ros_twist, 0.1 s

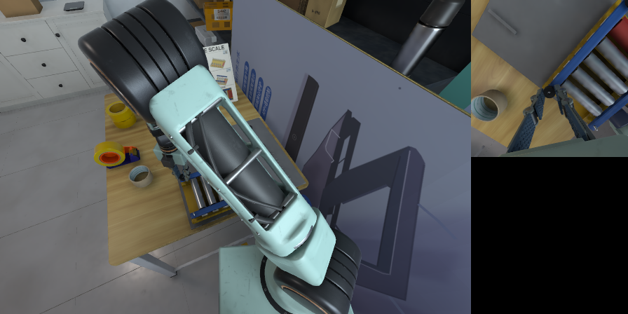R 400 317 82, 1 1 -100, -26 -96 -2, 26. Camera -6 131 734, 59 -3 -80, -6 -100 0

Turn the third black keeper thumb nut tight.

twist: {linear: {x: 0.000, y: -0.005, z: 0.000}, angular: {x: 0.00, y: 0.00, z: -0.61}}
gripper: {position: 0.039}
